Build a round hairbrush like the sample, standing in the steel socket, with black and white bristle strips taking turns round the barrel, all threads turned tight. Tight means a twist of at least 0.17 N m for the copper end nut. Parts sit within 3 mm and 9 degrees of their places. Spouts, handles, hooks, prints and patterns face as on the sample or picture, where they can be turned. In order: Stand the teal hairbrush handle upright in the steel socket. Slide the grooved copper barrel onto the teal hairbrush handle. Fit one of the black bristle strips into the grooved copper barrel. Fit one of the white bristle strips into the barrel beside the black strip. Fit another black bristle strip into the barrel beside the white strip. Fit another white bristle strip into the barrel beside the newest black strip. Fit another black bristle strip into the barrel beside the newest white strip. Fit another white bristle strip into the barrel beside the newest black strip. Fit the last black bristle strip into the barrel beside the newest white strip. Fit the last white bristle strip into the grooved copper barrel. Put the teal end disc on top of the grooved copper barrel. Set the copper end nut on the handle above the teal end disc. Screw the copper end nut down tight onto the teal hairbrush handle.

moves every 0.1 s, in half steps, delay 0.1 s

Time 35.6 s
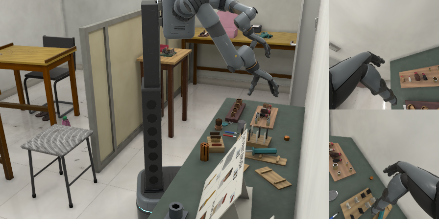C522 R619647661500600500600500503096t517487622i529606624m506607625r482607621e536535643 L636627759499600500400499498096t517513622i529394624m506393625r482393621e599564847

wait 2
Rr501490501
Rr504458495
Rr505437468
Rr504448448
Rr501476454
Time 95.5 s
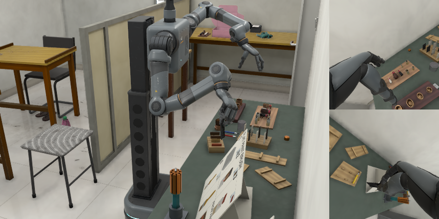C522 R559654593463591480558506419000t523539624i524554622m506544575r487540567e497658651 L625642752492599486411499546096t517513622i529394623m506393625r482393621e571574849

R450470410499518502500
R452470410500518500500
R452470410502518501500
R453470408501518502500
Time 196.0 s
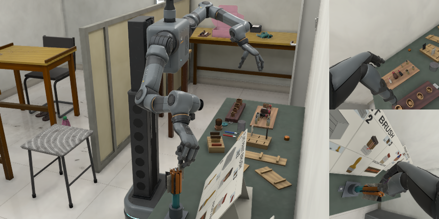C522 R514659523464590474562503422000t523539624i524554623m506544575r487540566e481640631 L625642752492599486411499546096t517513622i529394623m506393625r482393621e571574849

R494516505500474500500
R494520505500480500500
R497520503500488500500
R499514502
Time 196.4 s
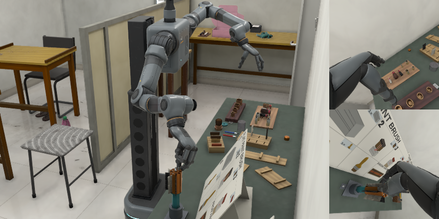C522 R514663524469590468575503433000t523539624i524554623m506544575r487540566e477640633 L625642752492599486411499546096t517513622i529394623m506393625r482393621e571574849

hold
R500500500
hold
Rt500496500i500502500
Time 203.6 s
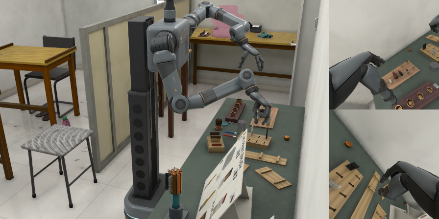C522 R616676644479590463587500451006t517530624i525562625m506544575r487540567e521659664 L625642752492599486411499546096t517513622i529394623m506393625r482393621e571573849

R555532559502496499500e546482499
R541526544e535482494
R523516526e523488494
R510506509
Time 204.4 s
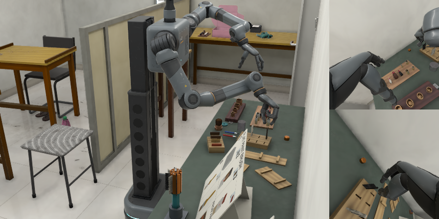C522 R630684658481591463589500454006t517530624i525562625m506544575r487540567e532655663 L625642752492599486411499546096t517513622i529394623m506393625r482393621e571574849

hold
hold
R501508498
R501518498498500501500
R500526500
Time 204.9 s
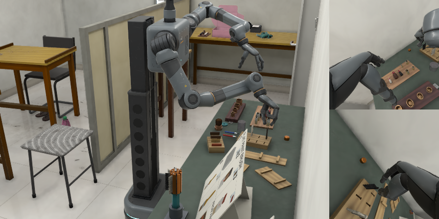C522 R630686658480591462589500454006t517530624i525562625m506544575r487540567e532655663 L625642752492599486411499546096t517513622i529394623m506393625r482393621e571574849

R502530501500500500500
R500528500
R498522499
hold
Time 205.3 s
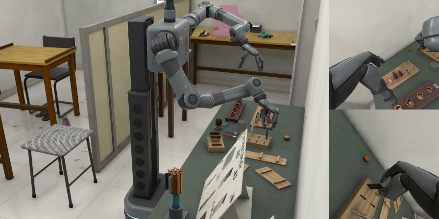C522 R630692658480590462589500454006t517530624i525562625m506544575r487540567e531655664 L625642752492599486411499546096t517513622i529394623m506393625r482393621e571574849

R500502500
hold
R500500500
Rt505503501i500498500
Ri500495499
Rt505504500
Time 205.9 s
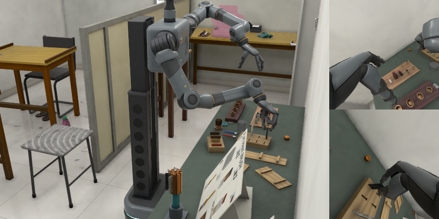C522 R630692658480591462589500454003t520532625i525560625m506544575r487540567e531655664 L625642752492599486411499546096t517513622i529394623m506393625r482393621e571574849

Rt503507499i500495499
Ri500495498
Ri500495498
Ri499495498
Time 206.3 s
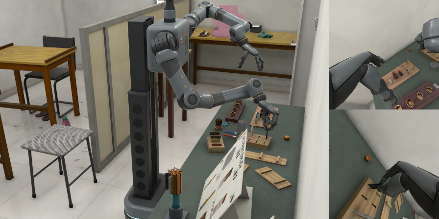C522 R630692658480591462589500454000t523538624i524555623m506544575r487540567e531655664 L625642752492599486411499546096t517513622i529394623m506393625r482393621e571574849

Rt500504499
Rt500506498i499495498
Rt500507498
Rt501507498
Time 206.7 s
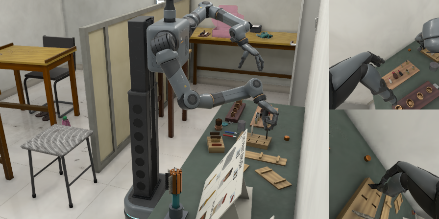C522 R630692658480591462589500454000t523538624i524554623m506544575r487540567e531655664 L625642752492599486411499546096t517513622i529394623m506393625r482393621e571574849

Rt501508498
hold
R500498500
R500488500
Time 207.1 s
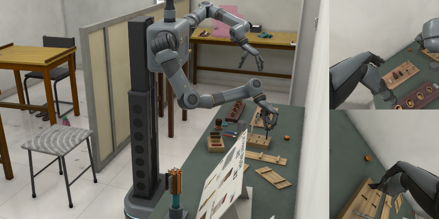C522 R630692658480591462589500454000t523540624i524555623m506544575r487540567e531655664 L625642752492599486411499546096t517513622i529394623m506393625r482393621e571574849

R500476500
R500460500
R500448500
R499432502
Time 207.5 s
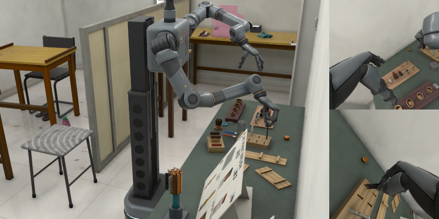C522 R630684658481591462589500454000t523540624i524555623m506544575r487540567e532655664 L625642752492599486411499546096t517513622i529394623m506393625r482393621e571574849

R499424502
R500440500
R500462500
R500482500
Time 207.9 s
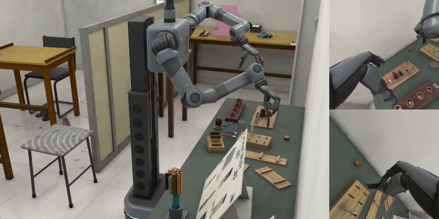C522 R630672658481591462589500454000t523540624i524555623m506544575r487540567e535653663 L625642752492599486411499546096t517513622i529394623m506393625r482393621e571574849

R500494500
hold
hold
R493496489500502500500
R482492476500504500500
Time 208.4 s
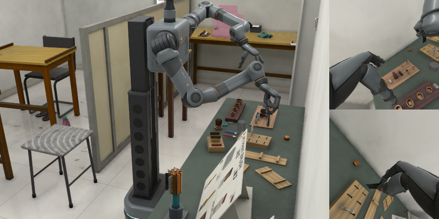C522 R630670658480591462589500454000t523540624i524555623m506544575r487540567e535653663 L625642752492599486411499546096t517513622i529394623m506393625r482393621e571574849

R469488457500508500500
R459482444500512500500e471504470
R457482441500512500500
R462486447500510500500
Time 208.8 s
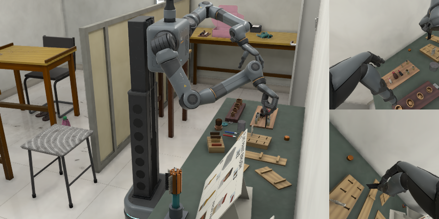C522 R622667648478591464585500448000t523540624i524555623m506544575r487540567e530654658 L625642752492599486411499546096t517513622i529394623m506393625r482393621e571574849

R456484439500510500500
R449480428499514502500
R443478420499516502500
R440478417500516500500
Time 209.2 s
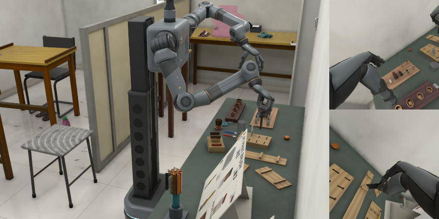C522 R612663634475591466580500440000t523540624i524555623m506544575r487540567e522655653 L625642752492599486411499546096t517513622i529394623m506393625r482393621e571574849

R438478416500516500500
R438478416499516502500
R440478417499514502500e463492470
R440476417498516499500e463490470
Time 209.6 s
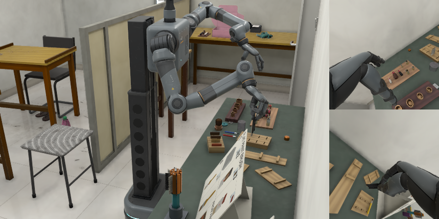C522 R600659617471591470573500432000t523540624i524555623m506544575r487540567e516655649 L625642752492599486411499546096t517513622i529394623m506393625r482393621e571574849

R437476418498516499500
R435476418499516502500
R435474418499516502500
R436474422500516500500
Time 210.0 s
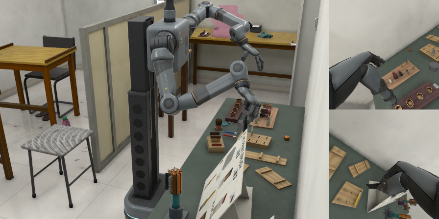C522 R584653597467591473563500423000t523540624i524555623m506544575r487540567e507652642 L625642752492599486411499546096t517513622i529394623m506393625r482393621e571573849

R434472421500516500500
R434472421500518500500
R432470423500518500500
R433470425499516502500
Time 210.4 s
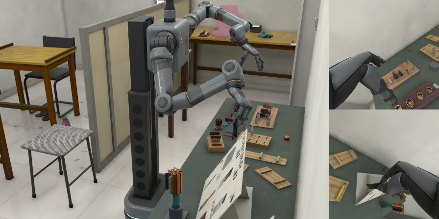C522 R569647579464591478553501415000t523540624i524555623m506544575r487540567e503649638 L625642752492599486411499546096t517513622i529394623m506393625r482393621e571573849

R431470425498518501500e479478473
R431470425498518499500
R429470424500518500500
R429472424500518500500
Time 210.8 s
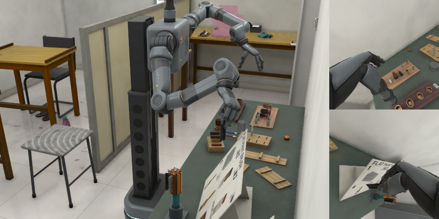C522 R556641565462591482543500410000t523540624i524555623m506544575r487540567e500645633 L625642752492599486411499546096t517513622i529394623m506393625r482393621e571574849

R432474427498518501500
R435478432498518501500
R447484442500514500500
R453488448500512500500
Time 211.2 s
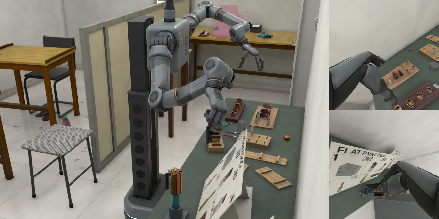C522 R540635549460591488530501404000t523540624i524555623m506544575r487540567e498640628 L625642752492599486411499546096t517513622i529394623m506393625r482393621e571573849

R450490443498514499500
R441492432498516499500
R436498422499518502500
R437506420499518502500e496458474
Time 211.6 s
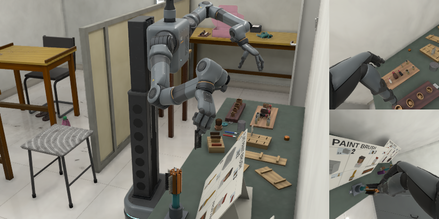C522 R527633534459591494517501401000t523540624i524555623m506544575r487540567e497632622 L625642752492599486411499546096t517513622i529394623m506393625r482393621e571573849

R446518429498514499500
R461528449498510499500
R481532473
R496530493
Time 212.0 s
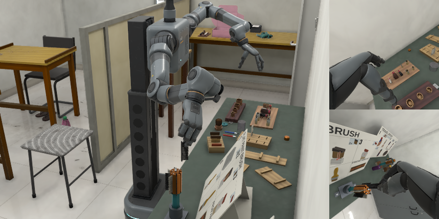C522 R516637521458591498507501400000t523540624i524555623m506544575r487540567e497627619 L625642752492599486411499546096t517513622i529394623m506393625r482393621e571573849

R502518501
R502506501
hold
hold
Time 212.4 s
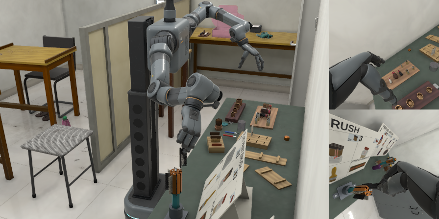C522 R516641520458591498507501400000t523540624i524555623m506544575r487540567e497628620 L625642752492599486411499546096t517513622i529394623m506393625r482393621e571573849

hold
R500504500499504502500
R500510500498508501500
R500512500498508501500
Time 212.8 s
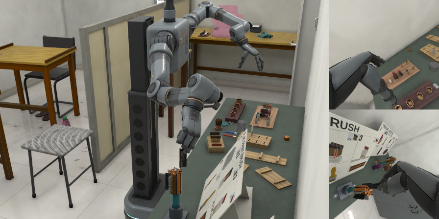C522 R516642520457590498504500400000t523540624i524555623m506544575r487540567e497628620 L625642752492599486411499546096t517513622i529394623m506393625r482393621e571573849

R500514500498506501500
R500512500498504501500
R499512502
R499510502
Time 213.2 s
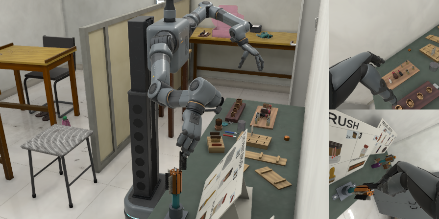C522 R516645520456590498501498400000t523540624i524555623m506544575r487540567e497629620 L625642752492599486411499546096t517513622i529394623m506393625r482393621e571573849

R500508500
hold
R500502500
hold
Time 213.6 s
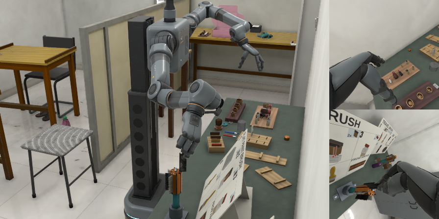C522 R516646520456590498501498400000t523540624i524555623m506544575r487540567e497630621 L625642752492599486411499546096t517513622i529394623m506393625r482393621e571573849

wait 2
R502508501501498502500
R502518501501492502500
R501520504499482502500
R498516506499476502500
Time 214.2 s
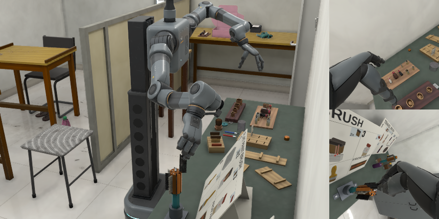C522 R516649520455589497506499400000t523540624i524555623m506544575r487540567e495632622 L625642752492599486411499546096t517513622i529394623m506393625r482393621e571573849

R498514508500474500500
R498514508500474500500
R496514507500476500500
R498516508500476500500
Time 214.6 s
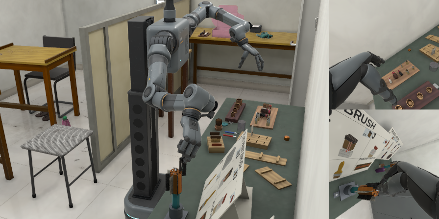C522 R516652521456589487525499403000t523540624i524555623m506544575r487540567e489636625 L625642752492599486411499546096t517513622i529394623m506393625r482393621e571573849

R498514506500476500500
R496512505500476500500
R496512505500478500500
R496512505500478500500
